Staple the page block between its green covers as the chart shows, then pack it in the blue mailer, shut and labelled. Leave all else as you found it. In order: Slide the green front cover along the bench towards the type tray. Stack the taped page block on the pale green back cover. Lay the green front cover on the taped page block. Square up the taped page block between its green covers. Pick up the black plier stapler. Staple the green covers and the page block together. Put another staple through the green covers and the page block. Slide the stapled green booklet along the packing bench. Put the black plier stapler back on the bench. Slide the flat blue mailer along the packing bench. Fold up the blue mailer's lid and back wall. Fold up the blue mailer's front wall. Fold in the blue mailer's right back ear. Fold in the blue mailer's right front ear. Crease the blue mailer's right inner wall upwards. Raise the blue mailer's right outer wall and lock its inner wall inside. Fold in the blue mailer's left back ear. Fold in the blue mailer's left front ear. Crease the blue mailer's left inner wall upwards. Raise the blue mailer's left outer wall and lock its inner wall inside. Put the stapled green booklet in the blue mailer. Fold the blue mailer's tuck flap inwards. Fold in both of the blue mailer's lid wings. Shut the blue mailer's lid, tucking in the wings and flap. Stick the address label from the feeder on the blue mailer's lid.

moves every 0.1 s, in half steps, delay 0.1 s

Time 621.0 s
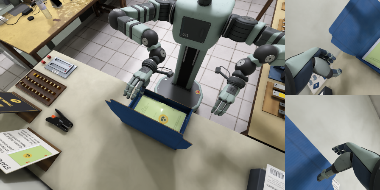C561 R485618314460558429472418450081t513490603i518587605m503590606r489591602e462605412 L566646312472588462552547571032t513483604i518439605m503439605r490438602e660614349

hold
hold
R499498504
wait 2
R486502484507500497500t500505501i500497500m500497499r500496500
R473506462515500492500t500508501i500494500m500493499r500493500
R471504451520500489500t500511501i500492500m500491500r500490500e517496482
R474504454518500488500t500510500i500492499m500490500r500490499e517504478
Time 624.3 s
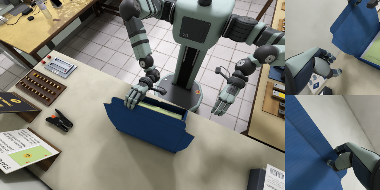C561 R480628307454531417484405473008t514533601i517553604m504553603r489556603e479589403 L566647311472588462552547572032t513483604i518439605m503439605r490438602e660614349

Rt500495501i500501500
Rt500495501i500501500m500502501r500501500
Rt500495502m500502501
Rt500495502i500501501r500501500
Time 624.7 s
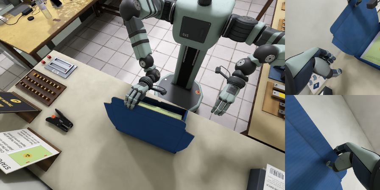C561 R480628307454531417485405473015t513529602i518556604m504557604r489556602e479589403 L566646312472588462552547571032t513483604i518439605m503439605r490438602e660614349

Rt500494501r500501500
R500502502t500494501m500501500
Rt500494501
Rt500494502i500500499
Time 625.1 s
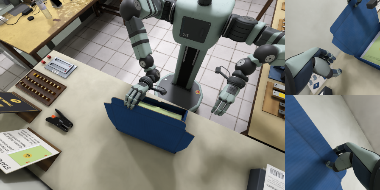C561 R480628307453530417485405474018t513528602i518559606m504559605r489558602e479589403 L566646312472588462552547571032t513483604i518439605m503439605r490438602e660614349

Ri500499499 L495504503500504498500t500498500i500502500m500503500r500502500
Rt501497501i500497499m500499500r500501500 L484516502503518494500t500496500i500505500m500505500r500505500
Rt501499501i500496500m500498500 L474526498503530492500t500496500m500505500r500505500
L472530498503536492500t500496500i500505500m500505500r500505500
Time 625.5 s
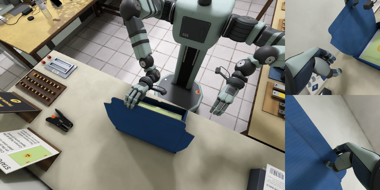C561 R480628307453530417485405474018t513528603i518558605m504559605r489559602e479589403 L564648312472589464556546569028t513481605i518441605m503441605r490440602e660615349

Ri500497500 L472530498503536492500t500496500i500505500m500505500r500505500
Rt501497501i500498500 L470530498503536492500t500496500i500505500m500505500r500505500
Rt500496501 L470530498503536492500t500496500i500505500m500505500r500505500
Rt500495501m500501500 L470532500503536492500t500495500i500505500m500505500r500505500e477514479
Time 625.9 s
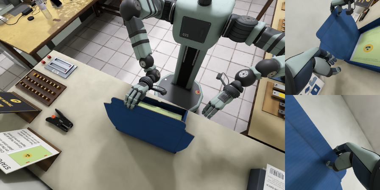C561 R480628307453530417485405474017t513529603i518558605m504557605r489559602e479589403 L558655311470592474575540553017t513476605i518447605m503447605r490447602e660618349

Ri500498500 L470532500503536490500t500495500i500505500m500505500r500505500
Rt500494501 L470530500503536490500t499495500i500505500m500506500r500505500
L468530498505536493500t499495500i500506500m500506500r500505500
L470532498505536493500t500495500i500506500r500505500
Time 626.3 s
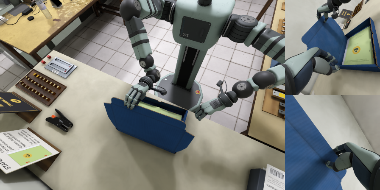C561 R480628307453530417485405474018t513528603i518559606m504558605r489559602e479589403 L552662311470594485589533531005t513471605i518453606m503454606r490453602e655620344

Ri500499500r500499500 L470530500503536490500t500495500
Rt500497500 L470530500503534490500t500497499m500501499
Ri500498499r500498500 L468530499503534490500t501489496i499507497m500504498
L472530500503532492500t501491497i499505498m500503499
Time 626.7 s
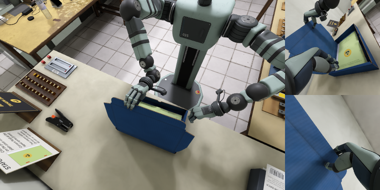C561 R480628307453530417485405474024t513522604i518560606m504558605r489559602e479589403 L545669310474596496596526507000t512467605i518458605m503458605r490457602e645620339

Ri499497499 L484514500503518496500t501495499i500502499m500501500
Rr500498499 L496504501500506498500
Ri499497500 Lt501496499i500501500
Ri500497500 Lt501497499i500499500
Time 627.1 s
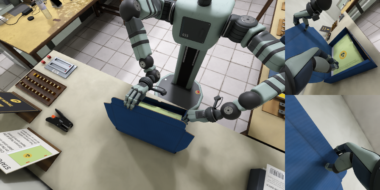C561 R480628306453530417485405474025t513521604i517559605m504558605r489558602e479589403 L542674310478597501597522492000t512466605i518460605m503459605r490458602e638620335

hold
Lt501496499i500501500
Ri500497500r501500500 L498500502500502500500
R499498504 L494504501500506498500
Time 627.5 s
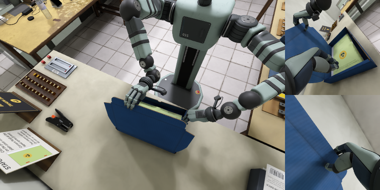C561 R480628307453530417485405474025t513521604i517558605m504558605r489557602e479589403 L542674310478597501597522492000t512466605i518459605m503459605r490458602e638620335

L488512502501510496500
L488530498500508498500
Rr499500500 L494548497
R500500502 L498554498
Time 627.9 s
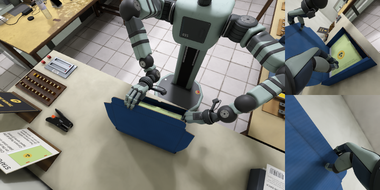C561 R480628307453531417485405474024t513521604i517557606m504558605r490558602e479589403 L540679309479598503597521487000t512465605i518458606m503459605r490458602e634621334

L498550498
L498532500t501496499i499503499
hold
Ri501498499 Lt501490496i499507497m500504499r500504500
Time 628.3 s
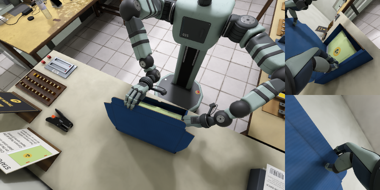C561 R480628307453531417485405474024t513521604i517557606m504558605r489558602e479589403 L540687309479598503597521487000t512465605i518458606m503459605r490458602e632625333

Lt503479490i499514494m501507497
Lt505469482i498520490m501510495
L499508504
L497512504
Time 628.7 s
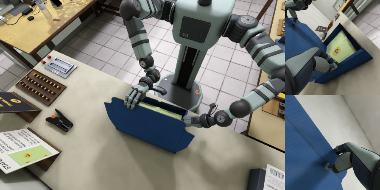C561 R480628307453531417485405474024t513521604i518557605m504558605r489558602e479589403 L540687308479598502597521487000t511464604i517460605m504462604r490461602e632625333

Ri499499500 L497514504
L497516504
Lt505472484
L497516504
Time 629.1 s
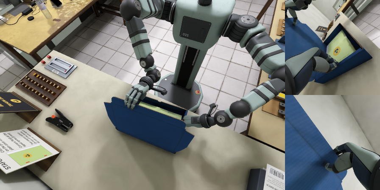C561 R481628307453530417485405474024t513521604i517557605m504558605r489558602e479589403 L540687308478598502597522487000t511462603i518461604m504462604r490461602e632625333

hold
Ri500499500
R496500499i500501500m500499500 L497518504
R491500489498498500500t500501500i500499500r500497500 L497520504
R487500478498494502500t500506499i500496499m500498499r500495500
R486502474498494502500t501513497i500492498m500497499
R484502471498494500500t501516496i500490498m500496499r501498499 L497522504
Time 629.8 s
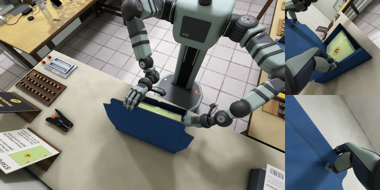C561 R479627304455529415486404474023t513521604i518558605m504557605r489556602e482590401 L540687308478598502597522487000t511462603i518461604m504462604r490461602e632625333

R482504469498494500500t501514496i500491498r501497499
R482506469498494502500t501511497
R484506469496494501500t501506499i499493499r500499500
R484506469496494501500t501503500i499494499m500501501
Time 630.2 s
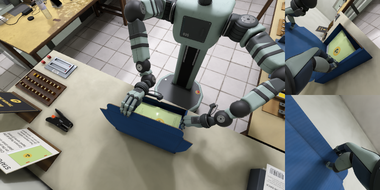C561 R477627298458528414488404475016t512527603i518557605m504553604r490556602e484591399 L540687308478598502597522487000t511462603i518461605m504462604r490461602e632625333

R482506469496494501500t501501500i499495499m500502501
R484506471496494501500t501500500i500495499r500499500
R488506482t501498500i500496499m500502500
R493508493498498500500r500499500
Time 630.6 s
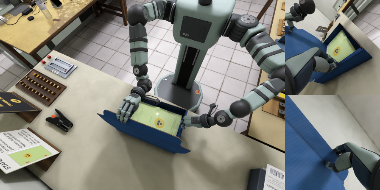C561 R475627292462526411489403476019t512526603i518559605m504555605r489557602e486594396 L540687308478598502597522487000t511462603i518461605m504462604r490461602e632625333

hold
Rt501503500i499493499m500499500
Rt501508499i499490498m500498499r500497499
Rt502510498i499489498m500497499
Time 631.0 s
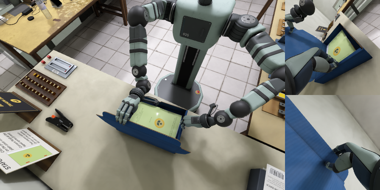C561 R474627291463526411489403476020t512525603i518560605m504556605r489558603e486594396 L540687308478598502597522487000t511462603i518461605m504462604r490461602e632625333

R496508499t502509498
R499514508t501498501i500499501m500507502r500505501
R503520519500500500500t501481503i500514502m500523503r500518502
R507524525t500467501i500526499m500527501r499528500
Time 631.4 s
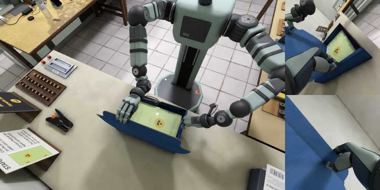C561 R475627293463526411489403477021t512527603i518564606m503559605r489561603e486594396 L540687308478598502597522487000t511462603i518461605m504462604r490461602e632625333

R507526525t501466499i500520497m500522500r500525498
R507522525t501472495i500513497m500516499r501516497
R507518525500500500500t500487497i500508497m500509499r501506499
R509518525t500497500
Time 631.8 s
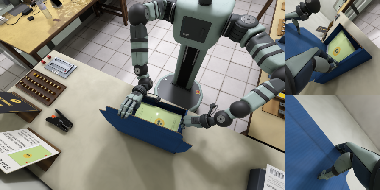C561 R477631298463526411490403476081t513489603i518593603m503587606r490590602e487592396 L540687308478598502597522487000t511462603i518461605m504462604r490461602e632625333

R509520525i499499500
R508520527502500498500i499496502
R507522525i499493503
R502528514498500500500i499490504r500496501
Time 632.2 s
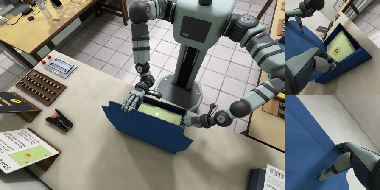C561 R479633304463526411489404476081t513489603i518599599m503590605r490593601e488590397 L540687308478598502597522487000t511462603i518461605m504462604r490461602e632625333

R500534502495500503500i499487505m500499500
R496538497495500503500i499485505r500494502 L495524503503502496500
R496542497496500501500i500482507r500492503
R495540495i500480507m500496501r500490503
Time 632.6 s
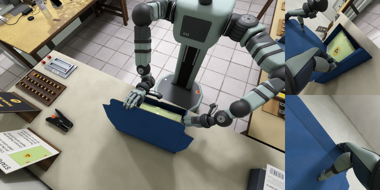C561 R480635305461519410492402483081t513489603i517599599m503593604r489596600e491592394 L540687308478598502597522486000t511462603i518461605m504462604r490461602e631625333

Ri500477508m500494501r500488504 L495526503
Rr500487504
Rm500493501r500486505
Ri499477508m500493502r500486505
Ri499477508m500493502r500485505 L495528503
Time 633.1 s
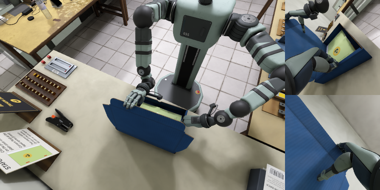C561 R480635306461517409493401485081t513489603i518599599m503592604r489595600e492594393 L540687308478598501597522486000t511462603i518461605m504462604r490461602e631625333

Ri500476508r500484505
R493540491508498497500r500484504
R493540491r500484504
Rr500484504
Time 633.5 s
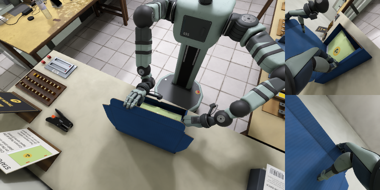C561 R480635306461517409493401485081t513489603i518598600m503590605r489593601e492594393 L540687308478598501597522486000t511462603i518461605m504462604r490461602e631625333

Rm500495501r501484504
hold
Rr501483504
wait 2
Rr500483504
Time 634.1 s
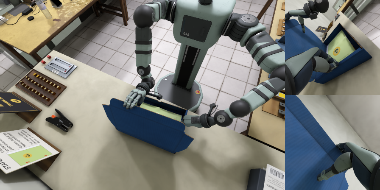C561 R480635306461517409493401485081t513489603i518597600m503589605r490592601e492594393 L540687308478598501597522486000t511462603i518461605m504462604r490461602e631625333

Rm500496501
Rr500483504
Rm500497501r501482504
hold
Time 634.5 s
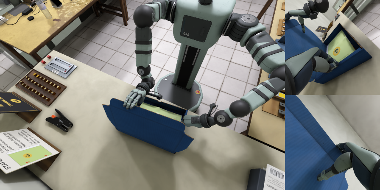C561 R480635306461517409493401485081t513489603i518597601m503589605r489591602e492594393 L540687308478598501597522486000t511462603i518461605m504462604r490461602e631625333

hold
hold
Rr500482504
hold
